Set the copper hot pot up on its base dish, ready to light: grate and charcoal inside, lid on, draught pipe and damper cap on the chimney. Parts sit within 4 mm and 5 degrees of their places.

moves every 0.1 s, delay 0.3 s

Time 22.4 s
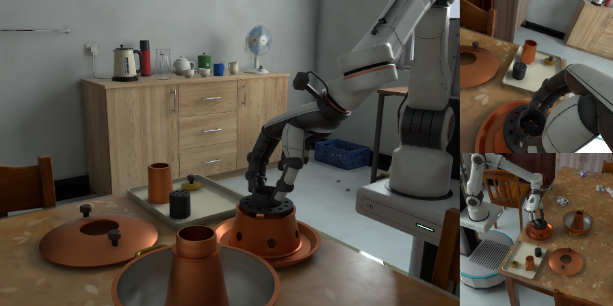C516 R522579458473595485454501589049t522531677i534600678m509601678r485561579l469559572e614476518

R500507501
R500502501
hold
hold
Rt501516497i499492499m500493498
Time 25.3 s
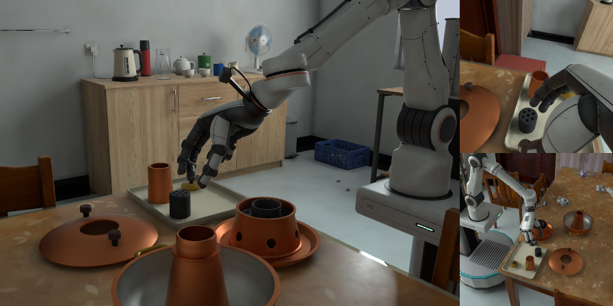C516 R481580488460589477453501588064t521524677i534609678m509609678r486557594l470556584e604477524

R499503501
hold
R501500501
hold
hold
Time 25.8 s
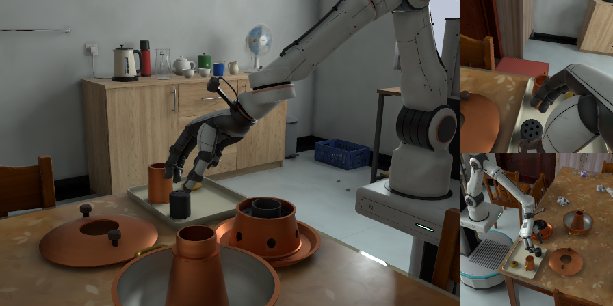C516 R476583491457587476453501588064t521524677i534609678m509609678r486557594l470556584e601478524

hold
R500505500
R500511500499500501500
R501516500
R501517500t500503500i500498500m500497500
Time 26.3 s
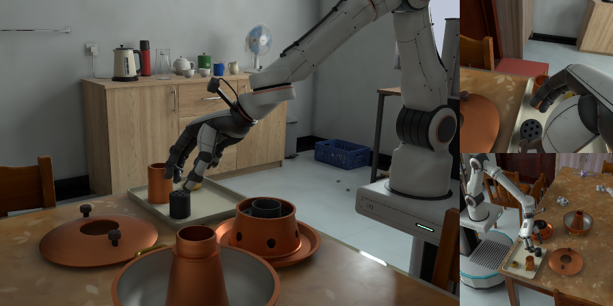C516 R476584491456587476453501588064t521524677i534609678m509609678r486557594l470556584e601479524

R500514500t500505499i500497499m500498499r500500499
R501509501t500502500i500498500m500498500r501500500
R501504501
hold
Rr499500500
